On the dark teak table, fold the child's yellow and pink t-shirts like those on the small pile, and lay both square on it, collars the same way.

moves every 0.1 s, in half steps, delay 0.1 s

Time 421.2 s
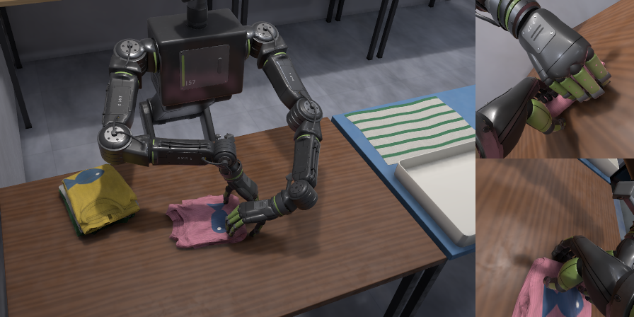C543 R517782503471596501596529496049t515515625i521579625m504579625r487579621l473582610e433723502 L522781477472595489596527492049t515486624i521421625m504421625r487420622l473418610e567729550

hold
R499500501501500501500t500501500i500499500m500499500r500496500l500496500 L497500503499500501500t500499500r500504500l500504500
R497500503501500504500t500506500i500497500m500498500r500494500l500494500 L496500501500500503500t500494500i500503500m500501500r500506500l500506500
R494500503t500504500i500496500m500496500r500497500l500498500 L494502503500500506500t500490499i500505500m500503500
R496500501498500504500t500504500i500498500m500498500r500496500l500496500
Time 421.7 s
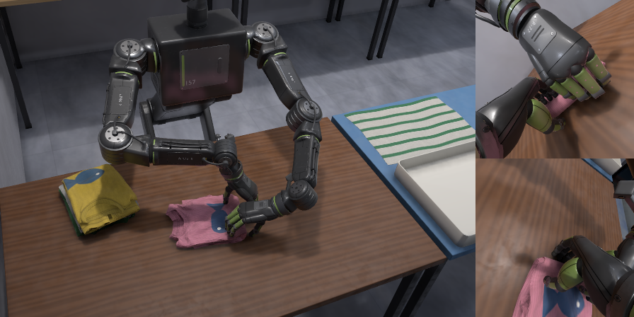C543 R517782503469595501595531496045t515517625i521578625m504578625r487575621l473577610e433723502 L522781477471595489596528492046t515483624i521423625m504421625r487425622l473423610e566729550

R496500501500500506500t500509498i500495499m500497499r500496500l500496500 L494500503500500503500t501489498i500506499m500505499r500503500l500503500
R496498501t501514497i500493499m500496499l500495500 L494498503500500506500t501495499r500504500l500504500
R494500503501500504500i500493499m500496499r500497500l500496500 L494498503t501492499i500506499m500505499r500504500l500504500
R494500503500500506500t501509499i500495500m500496500r500497500l500497500 L496498504500502503500t500494499i500505500m500504500r500504500l500504500
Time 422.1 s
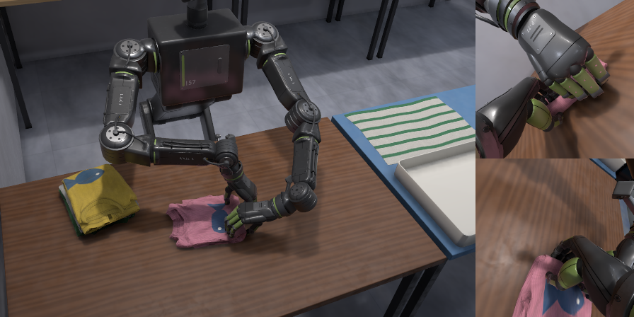C543 R516782503466594501594534496030t516528623i521571625m504573625r487571621l473573610e434723502 L520781477468594489594532492030t516472623i521429624m504426624r487429622l473427610e566731550

R496500504500500506500i500496500m500496500r500496500l500496500 L494498503498502504500
R494500503t500505500i500496500m500496500r500496500 L494500503498500504500t500495499i500504500m500503500r500503500l500503500
R496500501501500504500t500505499i500495499m500496499r500496500l500496500 L496500504501500504500i500504500m500503500r500503500l500503500
R496500501500500506500t500505499m500496500r500496500l500496500 L496498504501500504500t500496500m500503500r500503500l500503500
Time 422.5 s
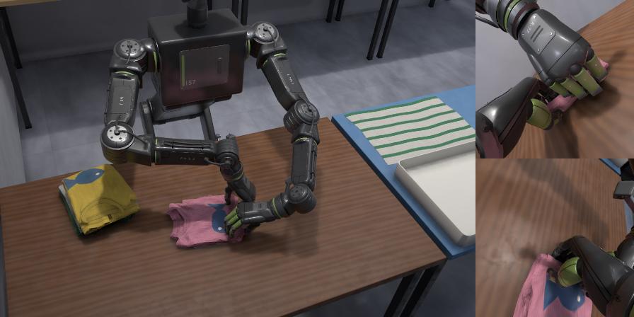C543 R515783503462593502592538497018t516534623i521566625m504568624r487566622l473569610e435722502 L519781477465593489593535491018t516466622i521434624m504431624r487433622l472431610e564732549

R496500501500500506500t500505499i500496500m500496500r500496500l500496500 L494498503498500504500t500496500i500504499m500503500r500503500l500503500
R494500503i500497500 L494500503498500504500m500503500r500503500l500503500
R494500503498500504500t501505499i500496500m500497500r500498500l499498500 L496500504t500496499i500504499m500503499r500503500l500503500
R494502503500500506500t501505499i500495499m500497500r500497500l499497500 L496500504500502503500m500503500r500503500l500503500
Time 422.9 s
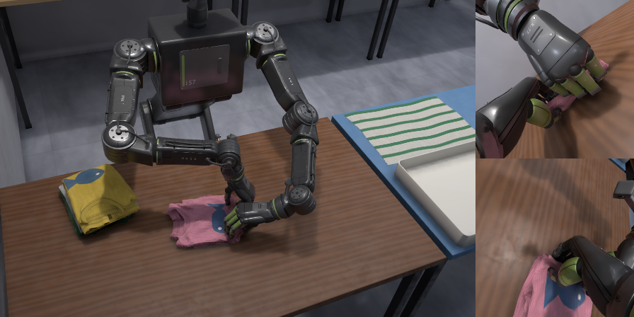C543 R514783503460591502591540496013t515536622i521564625m504565624r487563622l473565610e435722502 L518782477462592489592537491012t516463622i521437624m504434624r487436622l472434610e564732550

R496502501501500504500t501506499 L497498503498502504500i499503500
R496500501501500504500m500497500r500497500l500497499 L496498501500500506500t500497499m500502500r500502500l500502500
R499500501500500506500t501506498i499496499 Li500504500m500502500r500502500
Rt501506498i499495499m500497499r500498500l500498500 L498498504500500503500t500496499i500504499l500502500
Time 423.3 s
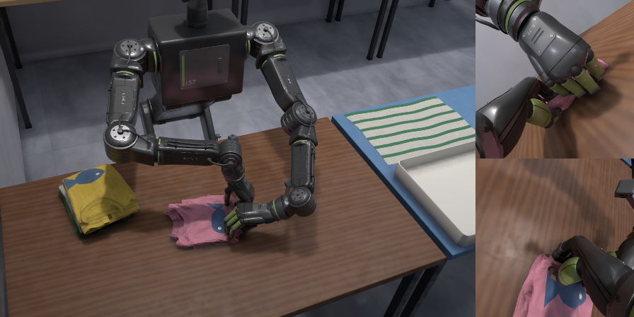C543 R513783503456590502589545497009t515537622i521562624m504562625r487560622l472561609e437721502 L517782477459590489591540490009t516462621i521438625m504437624r487439622l472437610e563733549

R500498503498500504500r500498500 L500498503500502503500i500504499m500502500r500502500
R500498503500500506500t501506498i500495499 L500500503500502503500i500504499
Rl500499500 L499498501500500503500t500496499
R499500501 L500498503m500502499l500501500
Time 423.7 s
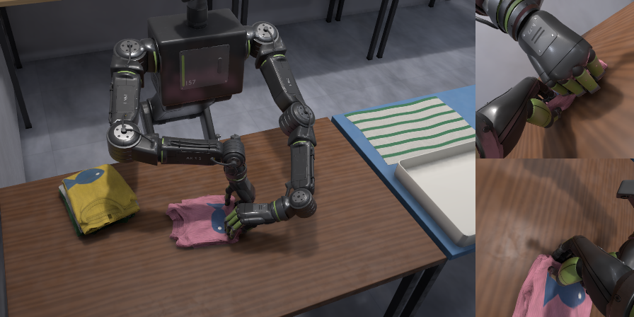C543 R513783503453588502588547497008t515538622i521561625m504561624r487558622l472560609e439721502 L517782477457590489590542489008t516462622i521439624m504438625r487441622l472439610e561733549

Lt500495499r500501500
Li500504499
Rr500499500
Li500505499m500502500r500501500l500501500
hold
Lt500495499r500502499
Li499505498m501503499
Lt500494498l500501500
Li499506498
Lr500501500
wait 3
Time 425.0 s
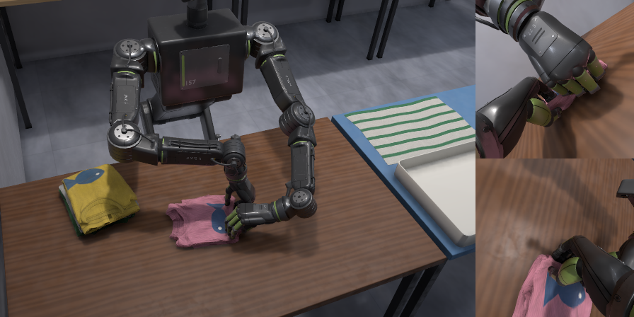C543 R513783503453588502588547497008t515538622i521561625m504561624r487557622l472560609e439721502 L517782477457589489590542490006t516461622i521440625m505439625r487443622l472441610e561733549

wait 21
R497490503 L497490503
R496482501 L496480504
R493470501500500497500 L494468503501500499500
R491460502499500496500i500496499 L491458502
R489450502499500496500t501506499m500498500 L489450502503500497500
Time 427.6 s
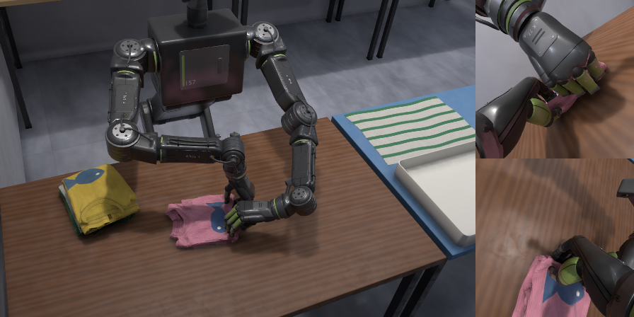C543 R512778503454589502589546497007t515539622i521560625m504560624r487557622l472560609e436719501 L517777477457590490590542490006t516461622i520440625m505440624r487443622l472441610e564731549

R487446504l500499500 L487448504i500505499e513474496
R487448504500500497500i500496499 L487448504503500497500
R486448502t501507498i500495499m501498500r500498500l500498500 L486446502
R483448502501500499500i499494499e483470496 L483448502504500499500r500501500
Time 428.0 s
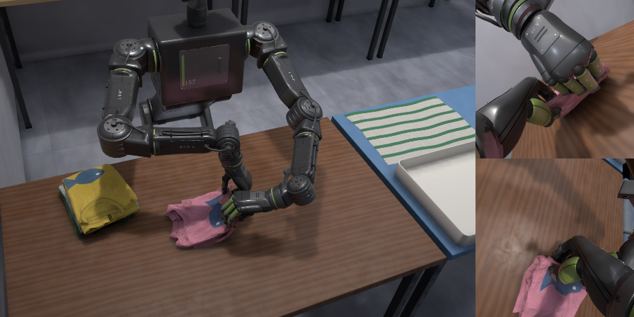C543 R510769503456590501590544496006t515539623i521560625m504560625r487557622l472559609e433715500 L514768478459591491591541491006t516461622i521440625m505440624r487443622l472441610e567727549

R483448502m500497499 L483448502504498499500t500494498
R483448502499500499500t501507498l500499500 L481448503
R481450503500500497500t501508498i500494498m500497499r500499500l500499500 L481450503503500500500
R479450503 L480450502504500499500
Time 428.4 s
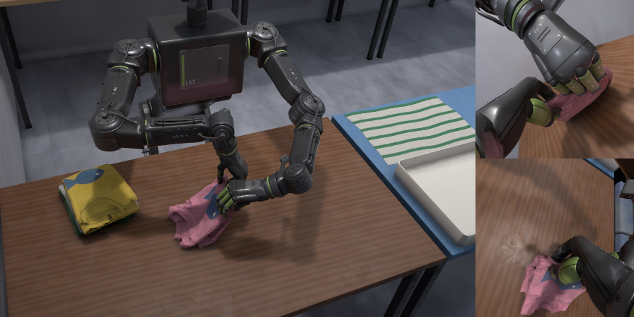C543 R506757503458591501591542496005t515539623i520560625m504559625r487556622l472557609e428708500 L510755478460591494591540493006t516461622i521440625m505440624r487444622l472441610e567722548

R477450502i500493498m500497499r500498500l500499500 L479450503503500497500l501501500
R480454502499500499500t501509497l500499500 L479454503503500497500e492470491
R481458503m500496499 L480458502e491470490
R484468504l500499500 L486468502503500500500
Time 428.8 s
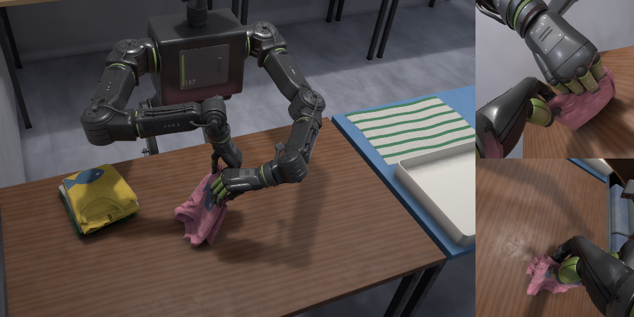C543 R502748503459591501591541496005t515539623i521559625m504559625r487555622l472556609e425704500 L506747478461592496592539494006t516461622i521440625m505440624r487444622l473442610e566717546

R489478502 L491478502
Ri500492498r500499500l500499500 L496488501
R500496503t501510497
hold
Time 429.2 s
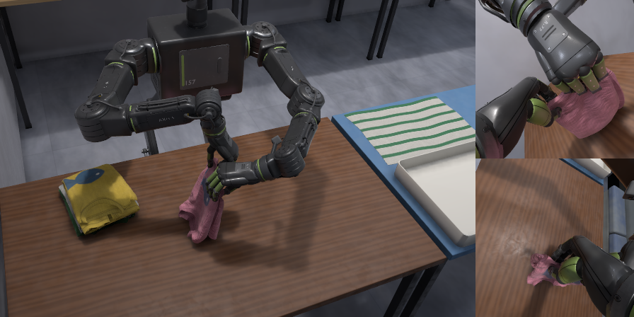C543 R499743503459591501591541496005t515539623i521559625m504558625r487554622l472556609e423702500 L504742478461592497592539494006t516461622i521440625m505440624r487444622l473442610e565714545

Rm500496499r500498499l500499500
hold
Rt501511496i499492497
Rm501496498l500499500
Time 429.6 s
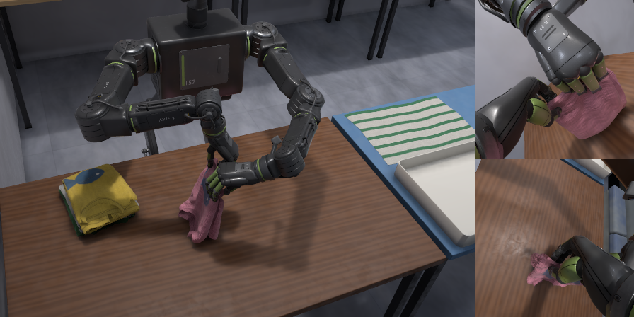C543 R499743503459591501591541496004t515539624i521559626m504558625r487553622l472554609e423702500 L504742478461592497592539494006t516461622i521440625m505440624r487444622l473442610e565714545

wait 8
R501490501e497492500 L500490503e496494498
R501478501e497478500 L500478503e497480500
R500464503e497466500 L501464504e499464499
R500454503e499458501 L501452504e499456499
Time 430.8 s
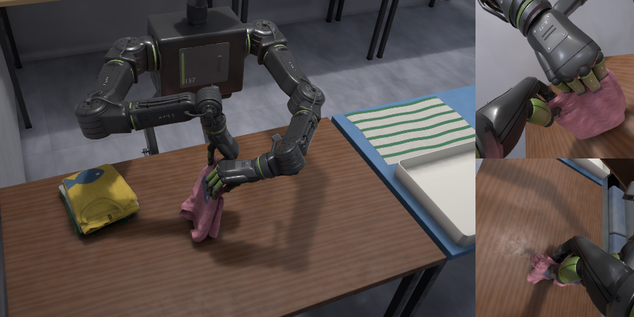C543 R499739503459591502591541496004t515539624i521559626m504558625r487553622l472554609e423698500 L504738478461592497592539494006t516461622i521440625m505440624r487444622l473442610e565710545

R500446503e500456500 L500446503e496456498
R500450503e500458500 L500450503e496456498
R501454501e500460500 L500454503e496456498
R501456501e500460500 L501454501e496456498
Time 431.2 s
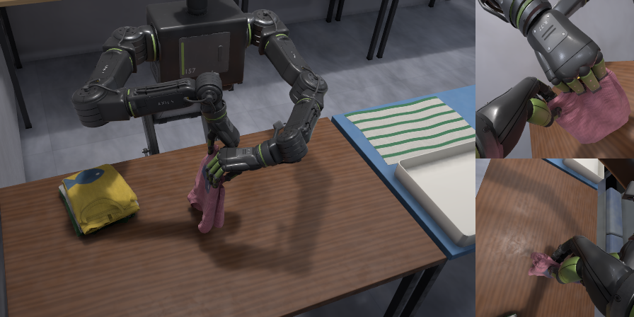C543 R499729503459591501591541496004t515539624i521559626m504558625r487553622l472554609e423690500 L504728478461592497592539494006t516461622i521440625m505440624r487444622l473442610e565702545

R500458503e500462500 L500458503e496460498
R500460503e500462500 L501460504e497462500
R500458503e500460500 L501458504e497460500
R500456503e500458500 L501454504e496458498
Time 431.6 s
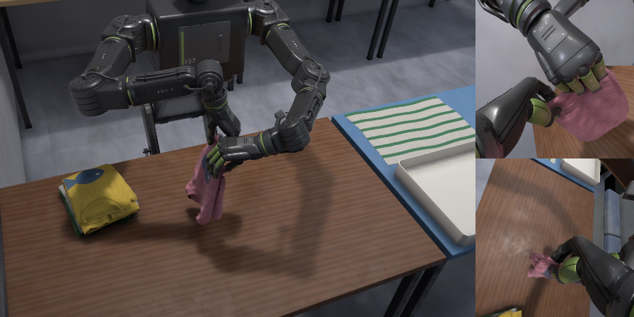C543 R499720503459591501591541496004t515539624i521559626m504558625r487553622l472554609e423681500 L504719478461592497592539494006t516461622i521440625m505440624r487444622l473442610e565693545

R501456504e500458500 L500456503e496456498
R501458504e500462500 L500460503e496460498
R500464503e500468500 L500464503e494464500
R500474503e497470500 L501472504e496468498
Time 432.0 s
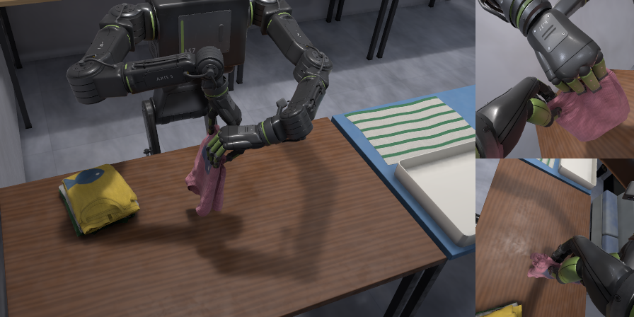C543 R499711503459591502591541496004t515539624i521559626m504558625r487553622l472554609e423670500 L504709478461592497592539494006t516461622i521440625m505440624r487444622l473442610e565682545

R500488503
hold
hold
hold
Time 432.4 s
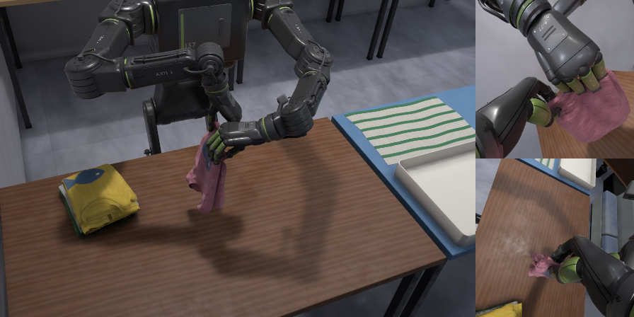C543 R499710503459591502591541496004t515539624i521559626m504558625r487553622l472554609e422668500 L504709478461592497592539494006t516461622i521440625m505440624r487444622l473442610e566680545

hold
hold
L500496503
hold
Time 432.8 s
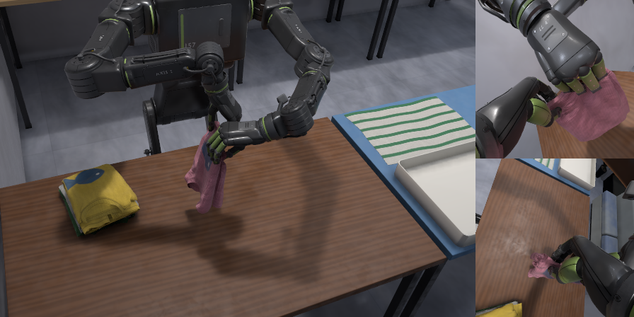C543 R499709503459591501591541496004t515539624i521559626m504558625r487553622l472554609e422668500 L504708478461592497592539494006t516461622i521440625m505440624r487444622l473442610e566680545

hold
hold
hold
hold
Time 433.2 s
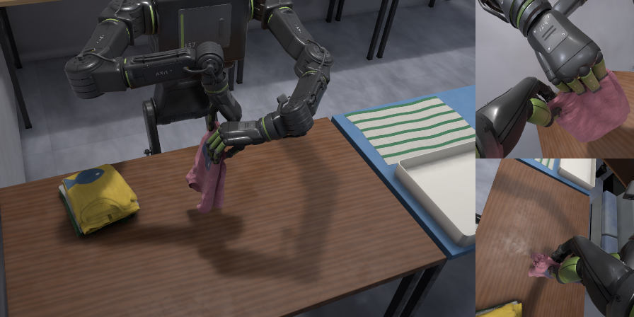C543 R499709503459591501591541496004t515539624i521559626m504558625r487553622l472554609e422668500 L504708478461592497592539494006t516461622i521440625m505440624r487444622l473442610e565680545

hold
hold
B498498498
B491492492
B481483482
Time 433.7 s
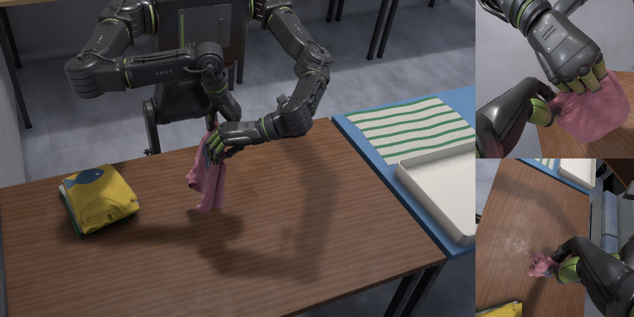C543 R498710504458591502591542496004t515539624i521559626m504558625r487553622l472554609e420668502 L502708478460592498592539493006t516461622i521440625m505440624r487444622l473442610e563680545

R490494507500500497500 B470475472
B462468465
B456463460
B454461457
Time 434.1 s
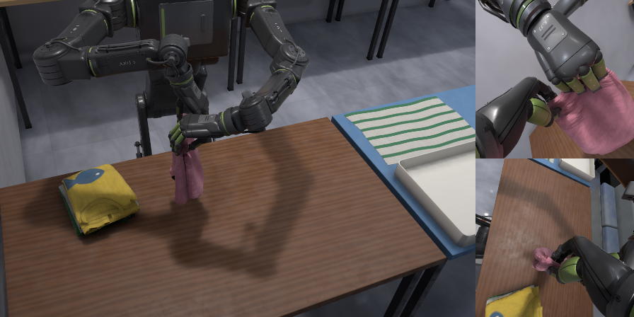C543 R473709511460591506591541488004t515539624i521559626m504558625r487553622l472554609e399668513 L475708486461592501591539486006t516461622i521440625m505440624r487444622l473442610e547680547

B455462458
B458465461
B465471467
B473477474
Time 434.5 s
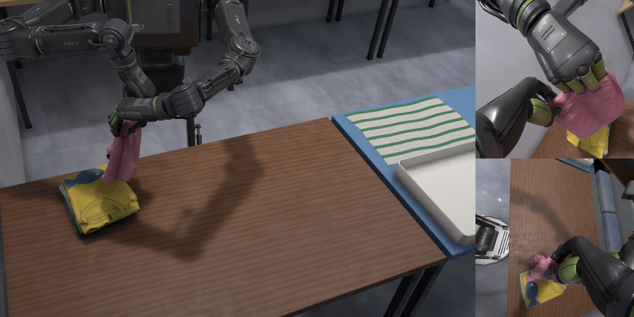C543 R436709528461592511588540476004t515539624i521559626m504558625r487553622l472554609e361668542 L434708502462592506588538473005t516461622i521440625m505440624r487444622l473442610e511680553

B484486484
B494495495
hold
hold
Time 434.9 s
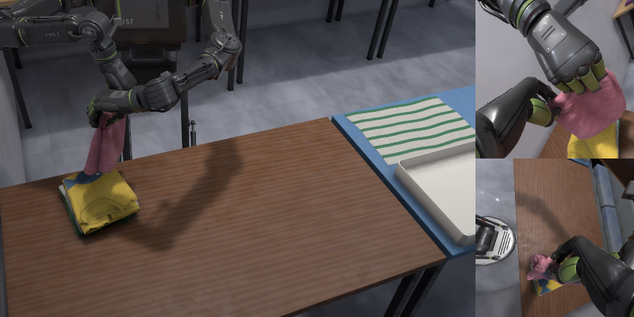C543 R430709531461591512588541474004t514539624i521559626m504558625r487553622l472554609e355668547 L427708505462592507588539471005t516461622i521440625m505440624r487444622l473442610e504680555

hold
hold
hold
hold
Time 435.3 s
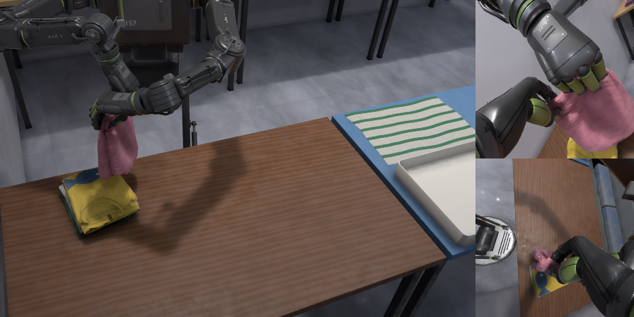C543 R430709531461591512588541474004t514539624i521559625m504558625r487553622l472554609e354668548 L427708505462592507587539471005t516461622i521440625m505440624r487444622l473442610e505680555

hold
hold
hold
hold
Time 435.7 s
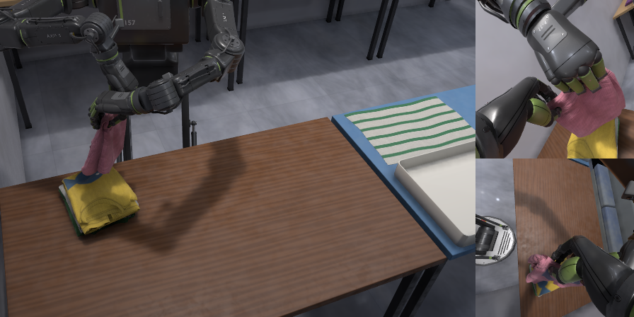C543 R430709531461591512587541474004t514539624i521559625m504558625r487553622l472554609e354668548 L428708505461592507587539471005t516461622i521440625m505440624r487444622l473442610e504680555

hold
hold
hold
hold
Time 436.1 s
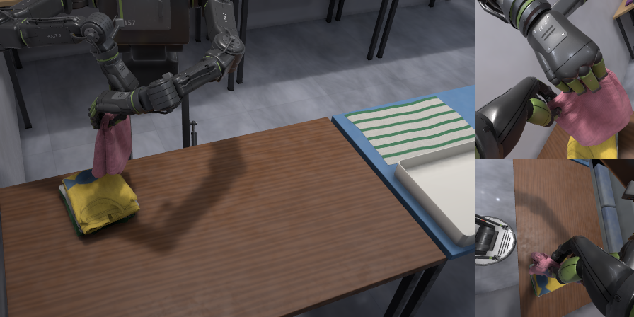C543 R430709531461591512588541474004t514539624i521559625m504558625r487553622l472554609e354668548 L427708505461592507587539471005t516461622i521440625m505440624r487444622l473442610e504680555

hold
hold
hold
hold
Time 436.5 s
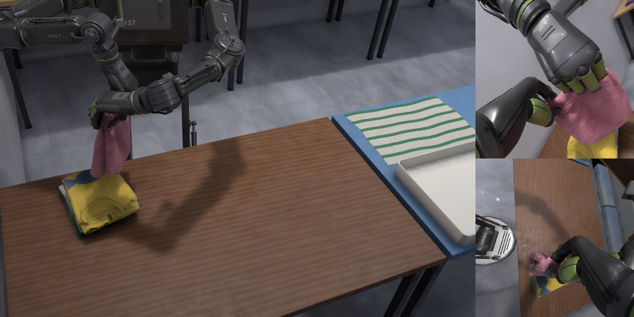C543 R430709531461591512587541474004t514539624i521559625m504558625r487553622l472554609e354668548 L428708505461592507587539471005t516461622i521440625m505440624r487444622l473442610e504680555

hold
hold
hold
hold
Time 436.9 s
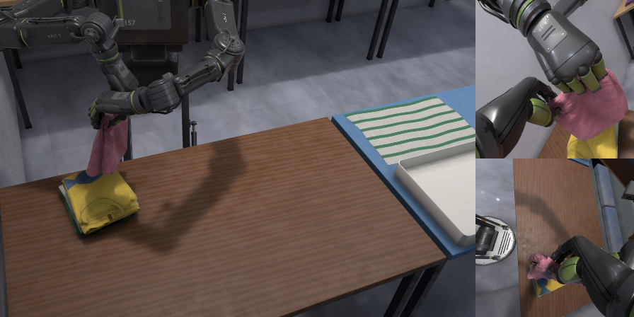C543 R430709531461591512587541474004t514539624i521559625m504558625r487553622l472554609e354668548 L427708505461592507587539471005t516461622i521440625m505440624r487444622l473442610e504680555

hold
hold
hold
hold
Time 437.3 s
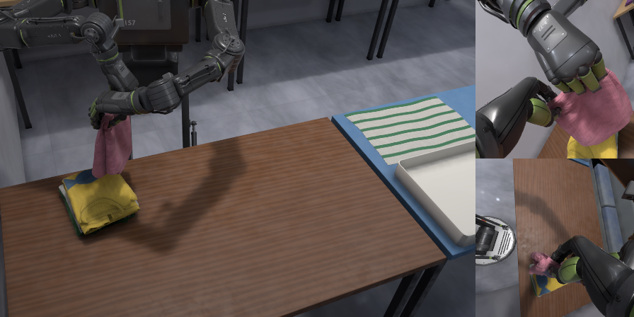C543 R430709531461591512587541474004t514539624i521559625m504558625r487553622l472554609e354668548 L427708505461592507587539471005t516461622i521440625m505440624r487444622l473442610e504680555

hold
hold
hold
hold
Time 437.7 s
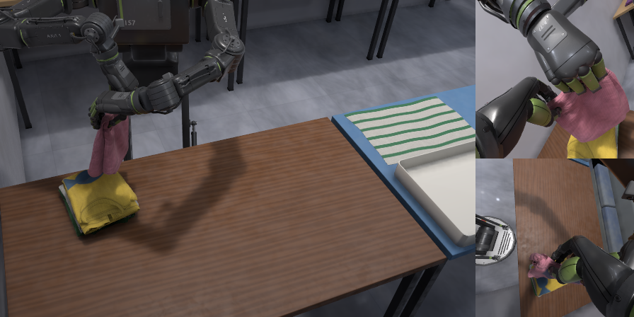C543 R430709531461591512587541474004t514539624i521559625m504558625r487553622l472554609e354668548 L427708505461592507587539471005t516461622i521440625m505440624r487444622l473442610e504680555

hold
hold
hold
hold
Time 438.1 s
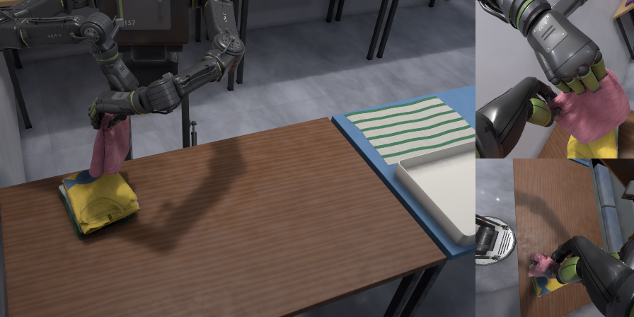C543 R430709531461591512587541474004t514539624i521559625m504558625r487553622l472554609e354668548 L427708505461592507587539471005t516461622i521440625m505440624r487444622l473442610e504680555

hold
hold
hold
hold
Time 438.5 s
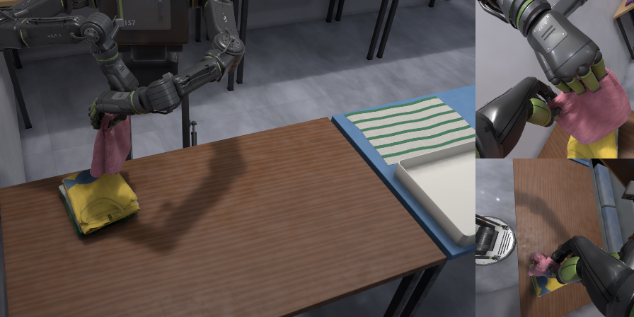C543 R430709531461591512587541474004t514539624i521559625m504558625r487553622l472554609e354668548 L427708505461592507587539471005t516461622i521440625m505440624r487444622l473442610e504680555

hold
hold
hold
R500498500500496500500 L503498500500496500500
R496498496500492500500 L506498497500492500500
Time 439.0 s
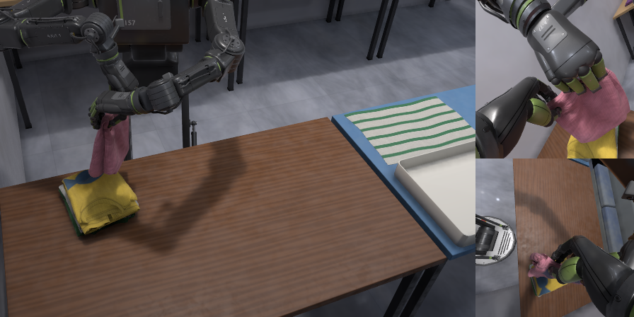C543 R430709531461591512587541474004t514539624i521559625m504558625r487553622l472554609e354668548 L427708505461592507587539471005t516461622i521440625m505440624r487444622l473442610e504680555

R495498491499486501500 L510500493500486500500
R494500487500482503500 L512500489500480500500
R492500485500478503500 L515500487500476500500
R491500484500476503500 L516500485499474501500
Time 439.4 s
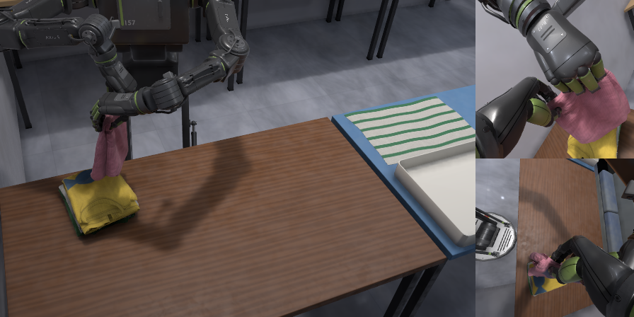C543 R428709529459591508589541482004t515539624i521559625m504558625r487553622l472554609e355668547 L429708503461592503590539480005t516461622i521440625m505440624r487444622l473442610e509681556

R491500481500474503500 L515498487499474501500
R491500481500474503500 L513498488500474500500
R491500481499474501500 L512500486500474500500
R490500480499474501500 L512500486500474500500
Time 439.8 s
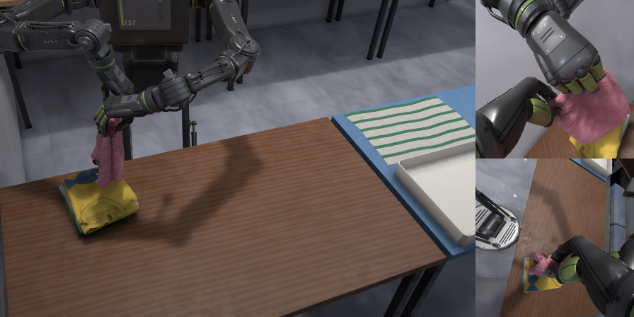C543 R426710524457590501590543500004t515539624i521559625m504558625r487553622l472554609e356669547 L432709499461592496592539498005t516461622i521440625m505440624r487444622l473442610e516682558

R490500480500476503500 L513500488500474500500e525490507
R492498480498476504500 L512498489499474501500
R491500478498476504500 L512498489499474501500
R491500478497476503500 L510500491500474500500
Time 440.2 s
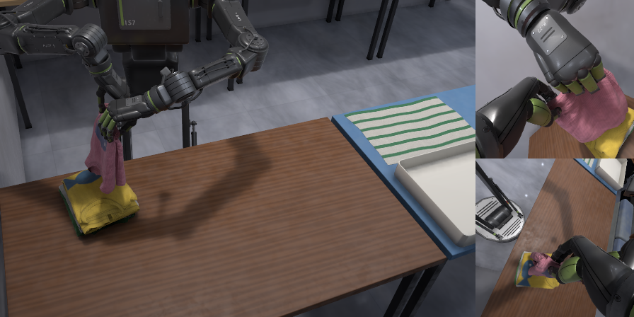C543 R424710518456589491587545519004t516539624i521559625m504557625r487553622l472554609e358669546 L435709495463592487590539519005t516461622i521440625m505440624r487444622l473442610e524680560

R491500478497474503500 L510500491499474499500
R491500478498476504500 L510500491499476499500
R490500477497476506500 L512500492500474500500
R491500476496476504500 L512500492500474500500
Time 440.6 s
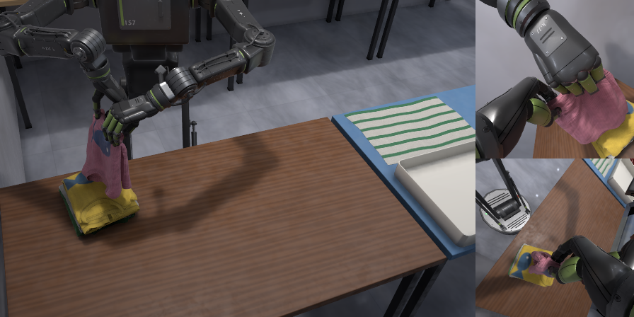C543 R421711512456588482581548534004t516539624i521559625m504557625r487553621l472554609e360669545 L437710492466592480585539536005t516461622i521440625m505440624r487444622l473442610e528676562

R493498477497476503500 L509498492500474500500
R491498476498476504500e516490496 L509498492500474500500e503456500
R491500476497476506500 L507500493500474500500
R494500476496476504500 L507500493500474500500
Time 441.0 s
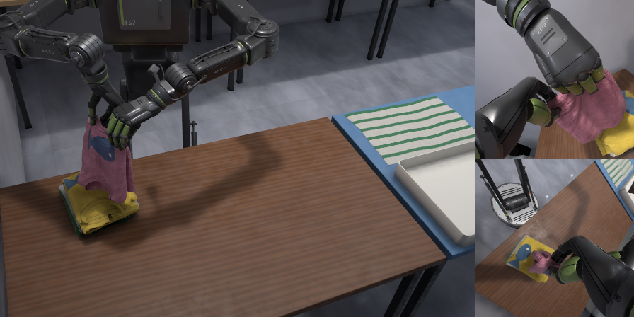C543 R420711506457586473573550546004t516539624i521559625m504557625r487553622l472554609e362668545 L439710489470592474577539550005t516461622i521440625m505440624r487444622l473442610e530670562

R494500476497474503500 L506500497501474499500
R493500474497476503500 L503500497501474499500
R493500474496476504500 L503500494500472500500
R496498474494474503500 L503500494500472500500
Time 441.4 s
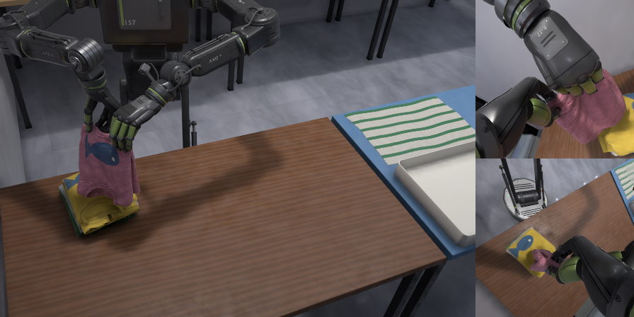C543 R419711500461585464562553558004t516539624i521559625m504557625r487553621l472554609e365668544 L441710487476592469566538564005t516461622i521440625m505440624r487444622l473442610e529663562

R496498474496474501500 L504500496500474500500
R494500473496476501500 L504498496499474501500
R496500471496476504500 L503498494497474500500
R496500471496476504500 L502500496499474499500
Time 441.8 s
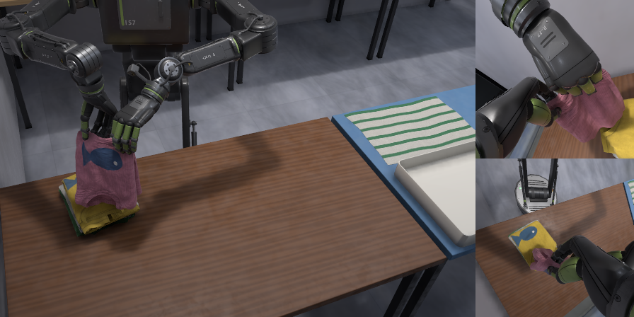C543 R418712492468583454548556568004t516539624i521559625m504557625r487553622l472554609e369667543 L442711485483592464550539577005t516461622i521440625m505440624r487444622l473442610e527669561

R496500471494474503500 L502500496500474500500e476502489
R497500473496474501500 L502500496500474500500
R498500474496476501500 L500498497500474500500
R498498474494476503500 L500498500500474500500
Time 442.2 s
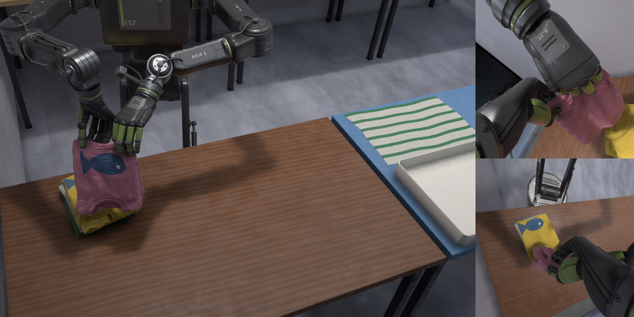C543 R417712486475581447534558574004t517539624i521559625m504557625r487553621l472554609e371667543 L443711484490592462536539585005t516461622i521440625m505440624r487444622l473442610e524670560

R500500476494474503500 L500500500499474499500
R501500477496474501500 L500500497499474499500
R500500476494476500500e516492496 L499498499500474500500
R500498476494476500500 L499498499500474500500
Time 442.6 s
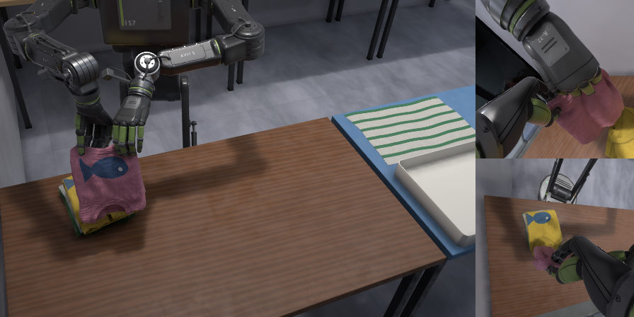C543 R418713479487579440517561577004t517539624i521559625m504557625r487553622l472554609e374666543 L443712483498592460516539591006t516461622i521440625m505440624r487444622l473442610e517672557

R500498476493474501500 L496500498501474499500
R503500476493474501500 L496500498501476499500
R503500476496476501500 L494498500499476499500
R504498478496476501500 L496498498499474499500
